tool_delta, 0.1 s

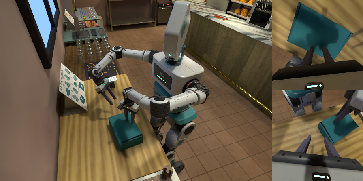R -175 853 910, 49 85 -19, -25 -8 -97, 60. L -41 901 756, 1 100 0, -86 1 51, 38. Base. Camera 1008, 0 64 77, 100 0 0

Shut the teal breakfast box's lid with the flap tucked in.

R502474494495511514497 L500500515499500500499 B500500500
